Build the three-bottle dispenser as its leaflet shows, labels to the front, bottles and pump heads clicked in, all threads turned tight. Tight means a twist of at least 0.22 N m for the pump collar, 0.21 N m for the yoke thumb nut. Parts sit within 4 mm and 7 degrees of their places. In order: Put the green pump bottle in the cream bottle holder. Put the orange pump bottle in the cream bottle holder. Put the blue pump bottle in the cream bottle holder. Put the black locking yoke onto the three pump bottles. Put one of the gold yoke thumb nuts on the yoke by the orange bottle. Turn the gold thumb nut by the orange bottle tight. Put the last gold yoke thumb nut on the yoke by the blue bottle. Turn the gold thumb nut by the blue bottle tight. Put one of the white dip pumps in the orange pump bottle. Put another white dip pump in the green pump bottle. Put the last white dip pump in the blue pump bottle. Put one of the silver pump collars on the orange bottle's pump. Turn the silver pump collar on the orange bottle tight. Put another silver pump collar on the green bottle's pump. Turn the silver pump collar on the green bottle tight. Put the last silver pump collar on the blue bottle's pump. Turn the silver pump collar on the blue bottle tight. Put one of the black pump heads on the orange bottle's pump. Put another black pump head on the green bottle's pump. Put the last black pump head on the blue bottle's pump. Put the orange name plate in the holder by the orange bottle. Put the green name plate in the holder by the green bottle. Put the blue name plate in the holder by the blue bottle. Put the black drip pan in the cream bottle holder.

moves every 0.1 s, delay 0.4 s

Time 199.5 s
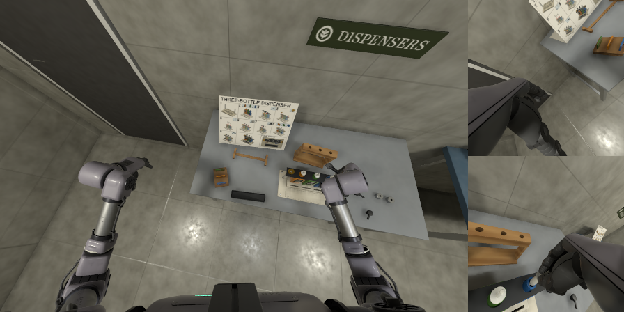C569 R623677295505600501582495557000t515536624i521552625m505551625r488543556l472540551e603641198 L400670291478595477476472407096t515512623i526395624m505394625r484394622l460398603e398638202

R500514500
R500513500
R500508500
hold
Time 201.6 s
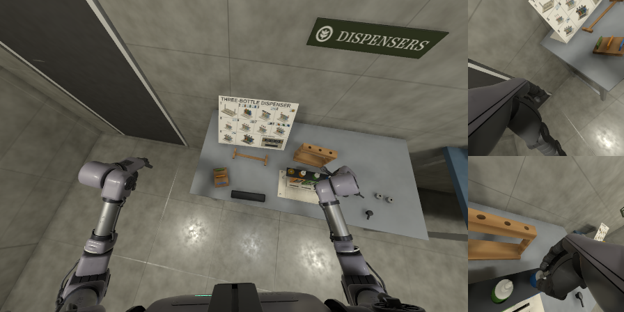C569 R623687294505600501582496557017t515529624i522561625m505561625r488542559l473539554e597644197 L400670291478595477476472407096t515512623i526395624m505394625r484394622l460398603e398638202

R538498501499478501500t500489500i501511500m500511500
R549518502499471502500t500489500i501510500m500510500
R554527502499469503500t500493500
R553530503499469503500
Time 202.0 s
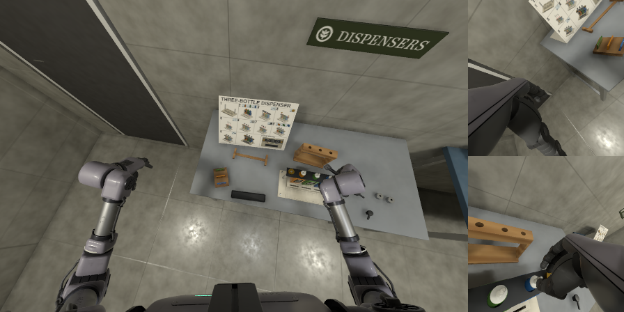C569 R625680295505600501580495559021t515529624i522565625m505565625r489541565l473537559e604640197 L400670291478595477476472407096t515512623i526395624m505394625r484394622l460398603e398638202

R546532503500474502500
R539535502500479500500
R529541501500484500500
R518549501500491500500
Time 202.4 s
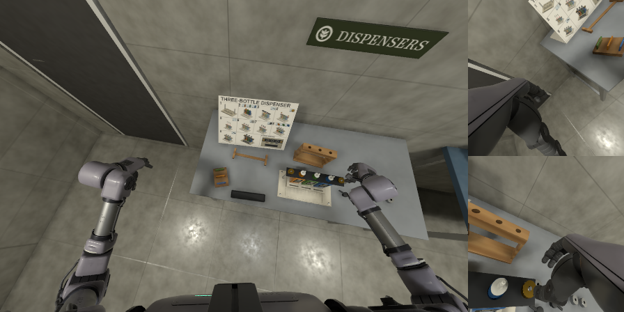C569 R643685296502600500552499585046t515516624i523577625m505577625r489540566l473537560e628617194 L400670291479595477476472407096t515512623i526395624m505394625r484394622l460398603e398637202

R507550501500496500500
R500539500500498499500
R500526500
R500511500
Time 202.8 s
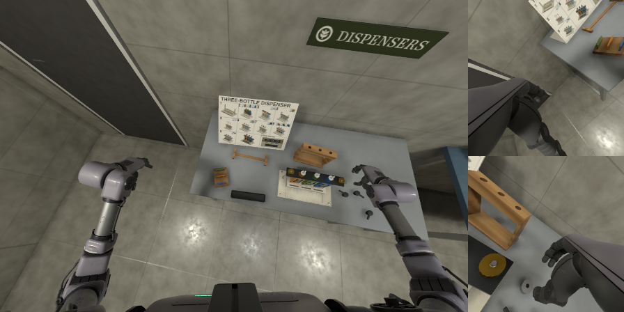C569 R660700296500600500522500597048t515515624i523578625m505578625r489540566l473537560e627620203 L400670291478595477476472407096t515512623i526395624m505394625r484394622l460398603e398638202

hold
R500500500500500500500
hold
hold
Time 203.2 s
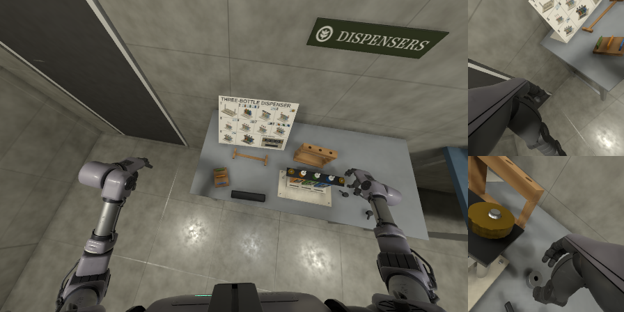C569 R662716297500600500518500598048t515515624i523578625m505578625r489540566l473537560e618630214 L400670291478595477476472407096t515512623i526395624m505394625r484394622l460398603e398638202

R500508500
R500517500
R499520500
R500517500t500503500i500499500m500498500
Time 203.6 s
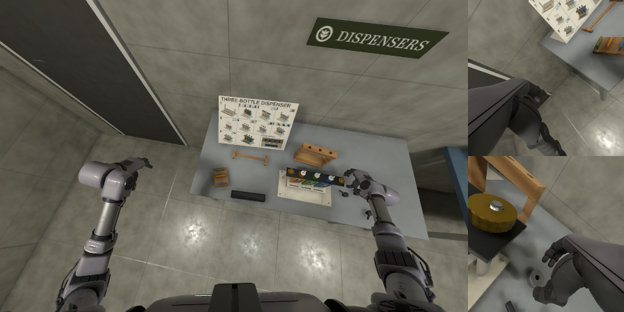C569 R662717297500600500518500598048t515515624i523578625m505578625r489540566l473537560e617630215 L400670291478595477476472407096t515512623i526395624m505394625r484394622l460398603e398638202

R500511500t500506500i500495500m500495500
Rt500509500i499492500m500492500
Rt500510500i499490500m500490500
Rt500504499i500499500m500498499
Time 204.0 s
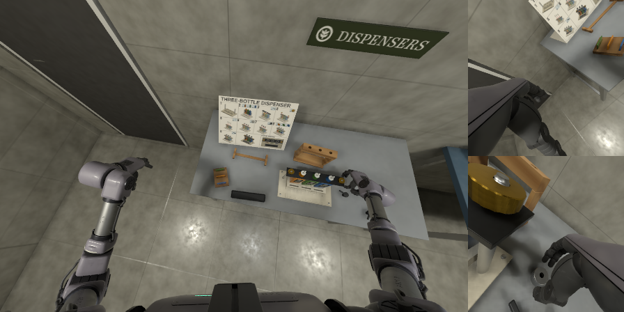C569 R662723297500600500518500598048t515515624i523578625m505578625r489540566l473537560e615632220 L400670291478595477476472407096t515512623i526395624m505394625r484394622l460398603e398638202

Rt502518495i499492498m500491497r500500498l500500498
Rt504534486i499484495m500484493r500500497
Rt505543479i498478492m500477490l500500497
R501498500t505540480i498478493r500500497
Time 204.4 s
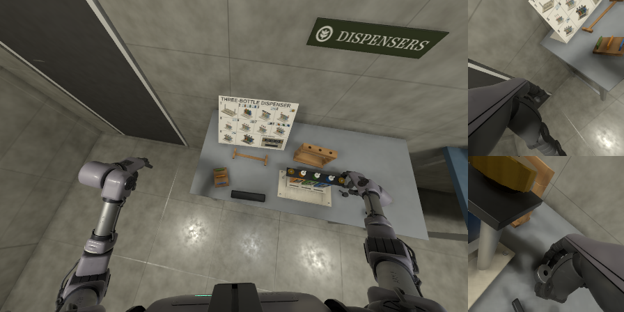C569 R662725297500600500518500598031t515524624i523571625m505570625r489540566l473537560e613632223 L400670291478595477476472407096t515512623i526395624m505394625r484394622l460398603e398638202

R501488500t505540480i498477493m500477490r500500497l500500498
R501475500i498478493l500500498
R501459499t506537483i498480493m500479491r500500497l500500498
R499449499t506532487i499484495m500483494l500500498
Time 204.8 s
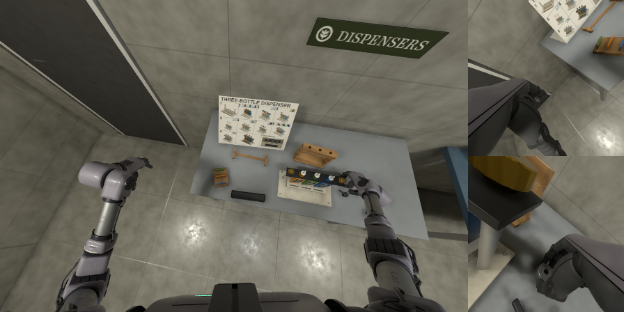C569 R662725297500600500518500598025t515529623i522569624m505569624r489540564l473537557e613632223 L400670291478595477476472407096t515512623i526395624m505394625r484394622l460398603e398638202

R492445500500499500500t506528490i499486496m500485495r500501497l500501498
R483446501500497501500t505525491i499488496l500501498
R472451502500495501500t504522493i499489497m500487495r500501498l500501498
R462457502500494501500t504521494i499490498m500488496r500501498
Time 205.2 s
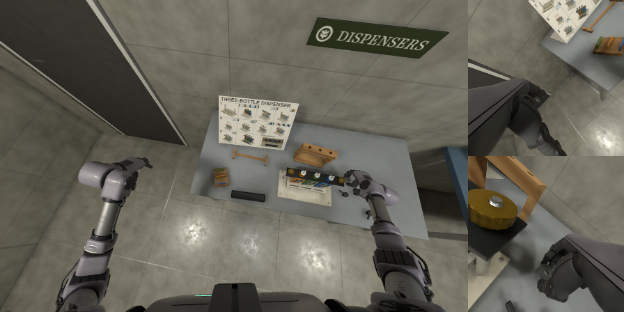C569 R662718297500600500518500598025t513529623i522568625m505569624r489540561l473537555e619629213 L400670291478595477476472407096t515512623i526395624m505394625r484394622l460398603e398638202

R454463502500493501500t503520494m500489496l500501499
R451469502500492501500t503521493r500501499
R449473503500491501500i499490497l500501499
R446476503500491501500t502522493i499489497m500488496r500501500l500501499
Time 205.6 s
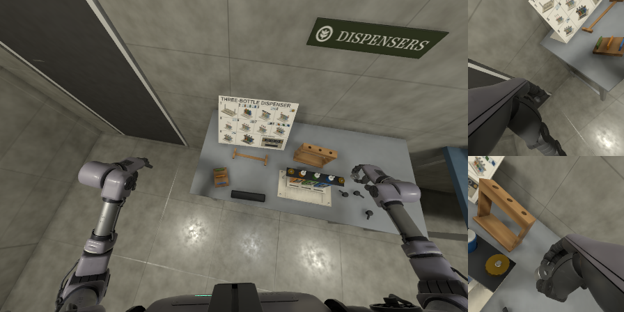C569 R657695297501600500516500599025t514528624i522568625m505569625r488541558l473538553e631614200 L400670291479595477476472407096t515512623i526395624m505394625r484394622l460398603e398638202

R445482502500491501500t503525491i499487496m500487495
R444487502500490501500t503526491m500486495
R443492503500490501500
R442497503500490500500i499487496
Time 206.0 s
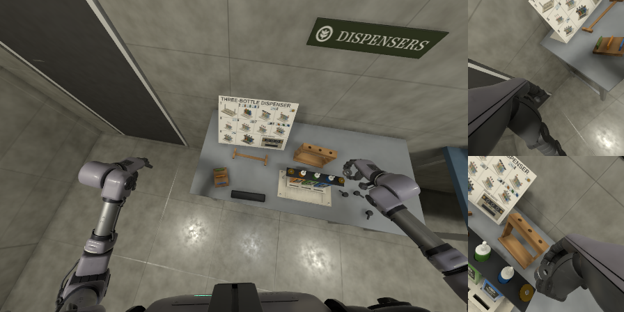C569 R635678298501600500503500600026t515528624i522569625m505569625r488542556l472539551e639599198 L400670291478595477476472407096t515512623i526395624m505394625r484394622l460398603e398638202

R445502503500491500500
R450506503500492501500
R467511502500494501500
R485515500
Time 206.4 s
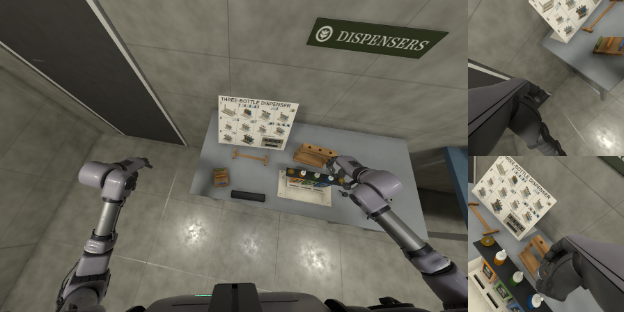C569 R611672299500600500489500599026t515528624i522568625m505568625r488543556l472540550e632612196 L400670291478595477476472407096t515512623i526395624m505394625r484394622l460398603e398638202

R497511500499499500500t503525491i499488496m500487495
R500504500
hold
hold
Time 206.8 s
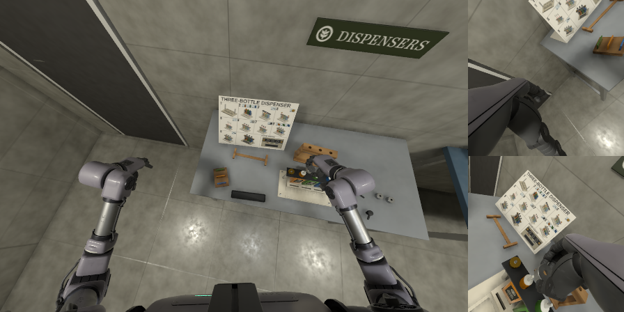C569 R590674300500600500478500597026t515528624i522568625m505568625r488543556l472540550e608637196 L400670291478595477476472407096t515512623i526395624m505394625r484394622l460398603e399638202

R500508499501500500500t503527490i499487496m500486495
R500515499502500499500
R500519499
R500518500
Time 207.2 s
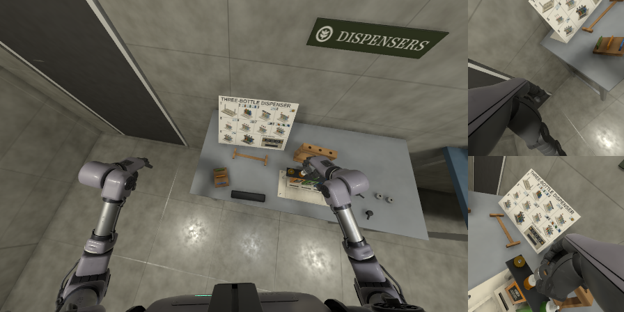C569 R590677300500600500477500597026t515528624i522568625m505568625r488543556l472540550e605640197 L400670291478595477476472407096t515512623i526395624m505394625r484394622l460398603e398638202

R501513500
R500510500
R500508500t503525491i499488497m500487495
R500506500500502500500
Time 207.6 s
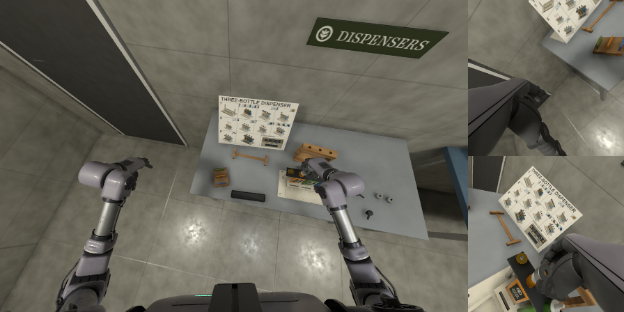C569 R590683300501600501477499597025t515528624i522568625m505568625r488543556l472540550e601641195 L400670291478595477476472407096t515512623i526395624m505394625r484394622l460398603e398638202

R500504500500508500500
R500502500500516500500
R500501500499526500500
R500501500499534500500
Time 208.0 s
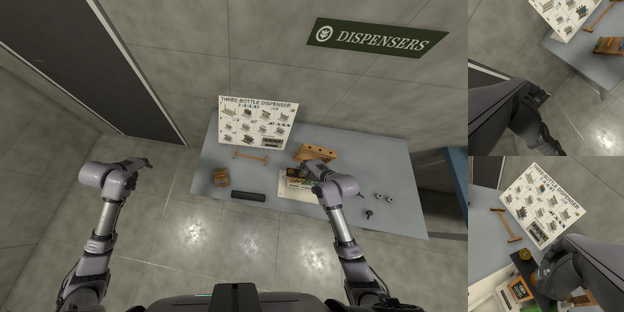C569 R590687300501600501477499597025t515528624i522568625m505568625r488543556l472540550e598643195 L400670291478595477476472407096t515512623i526395624m505394625r484394622l460398603e398638202

R500501500500536499500t502524492
R500501500500534499500
R500501500500527499500
R500501500500518499500
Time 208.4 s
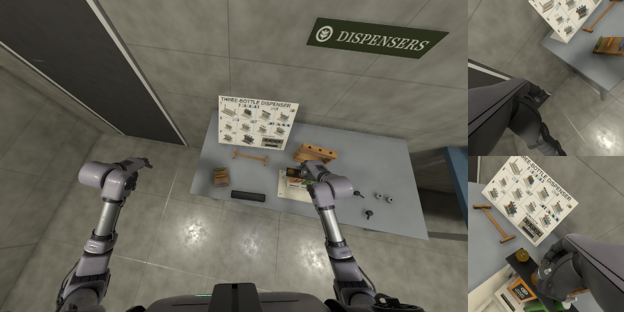C569 R590688300500600501499499600025t515528624i522569625m505569625r488543556l472540550e589647194 L400670291478595477476472407096t515512623i526395624m505394625r484394622l460398603e398638202

R501500499499509499500
R501500499499503500500
hold
hold
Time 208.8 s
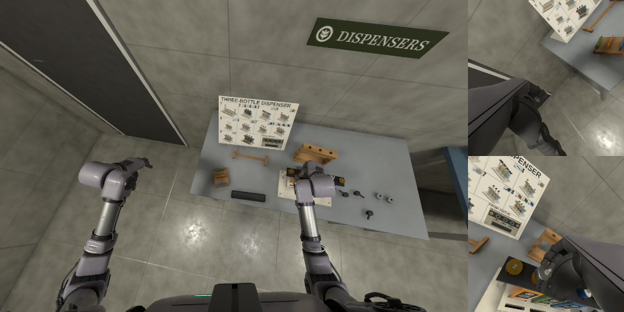C569 R589688300501600501545499589026t514528624i522568625m505569625r488543556l472540550e571652197 L400670291478595477476472407096t515512623i526395624m505394625r484394622l460398603e398638202

Rt502512497i500494499m500493498
Rt499500500i500499500m500499500
Rt500499500i500501500m500501500
hold
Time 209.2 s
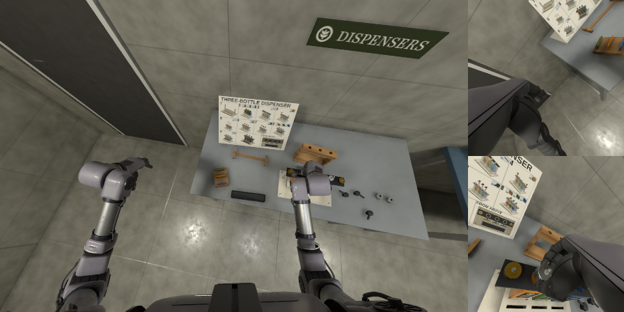C569 R589688300501600500552499585026t514528624i522568625m505569625r488543556l472540550e568652199 L400670291478595477476472407096t515512623i526395624m505394625r484394622l460398603e398638202

Rt500500499i500501500m500501500
Rt500499500i500501500
Rt500495500i500504500m500505500
Rt500491501i501508500m500507500r500498505l500499504
Rt500493500i501508500m500505500r500497506l501498506
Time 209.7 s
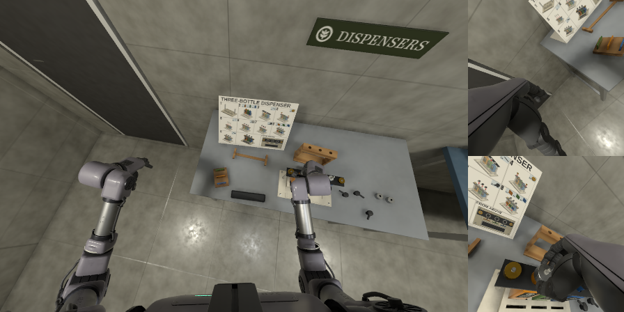C569 R589688300501600500552499585029t514526624i523570625m505570625r488543556l472540550e568652199 L400670291478595477476472407096t515512623i526395624m505394625r484394622l460398603e398638202

Ri500503500r500497507l501498506
Ri500499500r500499505l500499504
Rr500500504l500500503
R490501501t501500501i500498500l500500502
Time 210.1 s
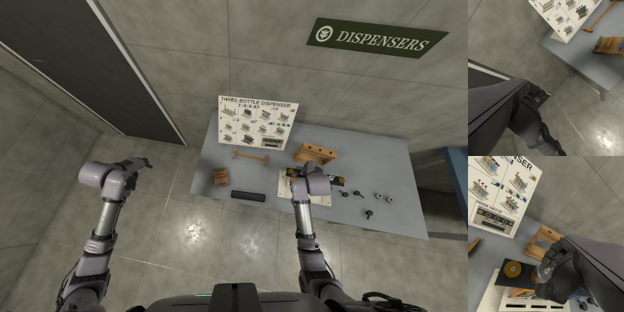C569 R589688300501600500552499585038t514521624i523575625m505575625r488542557l472540551e568652199 L400670291478595477476472407096t515512623i526395624m505394625r484394622l460398603e398638202

R473503502500500501500
R477503498
R504502489m500497499l500500501
R528500481m500496499
